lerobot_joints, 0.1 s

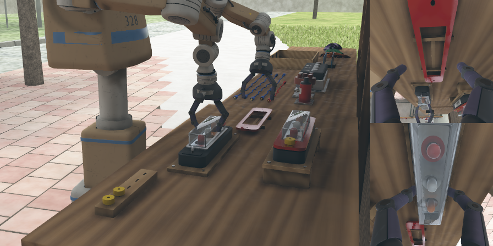R joints 86 11 -111 97 -61 -7 4, 350 -81 87, 2 14 -99, -99 17 0, 50, tips 0 -33 146, 0 34 147. L joints 86 28 -131 37 -50 53 -74, 481 351 97, -6 -40 -91, 99 -15 0, 98, tips 0 58 146, 0 -57 147. Torso joints 640. Base. Camera 546 -1359 476, -20 94 -28, 98 21 0
{"right_j1.pos": 86.5, "right_j2.pos": 10.6, "right_j3.pos": -110.9, "right_j4.pos": 96.6, "right_j5.pos": -60.9, "right_j6.pos": -6.9, "right_j7.pos": 4.2, "right_grip.pos": 40, "right_thumb_x.pos": 0.0, "right_thumb_y.pos": -33.3, "right_thumb_z.pos": 145.9, "right_index_x.pos": 0.0, "right_index_y.pos": 33.6, "right_index_z.pos": 146.6, "left_j1.pos": 85.5, "left_j2.pos": 27.7, "left_j3.pos": -130.7, "left_j4.pos": 36.9, "left_j5.pos": -50.0, "left_j6.pos": 53.1, "left_j7.pos": -74.1, "left_grip.pos": 78, "left_thumb_x.pos": 0.0, "left_thumb_y.pos": 57.7, "left_thumb_z.pos": 146.1, "left_index_x.pos": 0.0, "left_index_y.pos": -56.6, "left_index_z.pos": 146.6, "t1.pos": 640.0, "forward.pos": 0.0, "left.pos": 0.0, "turn_left.pos": 0.0}

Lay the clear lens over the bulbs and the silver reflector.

{"right_j1.pos": 85.4, "right_j2.pos": 10.2, "right_j3.pos": -111.4, "right_j4.pos": 95.6, "right_j5.pos": -60.2, "right_j6.pos": -7.7, "right_j7.pos": 3.5, "right_grip.pos": 28, "right_thumb_x.pos": 0.0, "right_thumb_y.pos": -18.9, "right_thumb_z.pos": 142.9, "right_index_x.pos": 0.0, "right_index_y.pos": 12.5, "right_index_z.pos": 141.6, "left_j1.pos": 85.5, "left_j2.pos": 27.7, "left_j3.pos": -130.7, "left_j4.pos": 36.8, "left_j5.pos": -49.9, "left_j6.pos": 53.2, "left_j7.pos": -74.1, "left_grip.pos": 78, "left_thumb_x.pos": 0.0, "left_thumb_y.pos": 57.1, "left_thumb_z.pos": 146.5, "left_index_x.pos": 0.0, "left_index_y.pos": -56.6, "left_index_z.pos": 146.7, "t1.pos": 640.0, "forward.pos": 0.0, "left.pos": 0.0, "turn_left.pos": 0.0}
